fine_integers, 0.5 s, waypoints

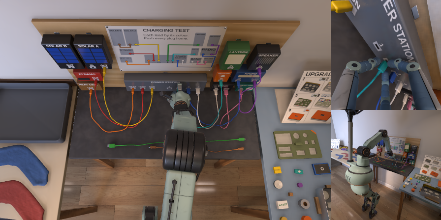R 670 2 852, 78 7 -63, 39 -83 40, 25, tips 0 -23 146, 11 6 143, -23 11 147. Base. Camera 178 31 1877, 35 2 -94, 9 -100 1
66993,220,85197,25394,8222,12469,2495,0,-2271,14630,1125,642,14350,-2314,1135,14719,0,0,0

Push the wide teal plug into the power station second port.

65974,297,86137,25295,8080,12938,3999,0,-2267,14659,3491,1995,14940,-1888,1090,14635,-37,32,0
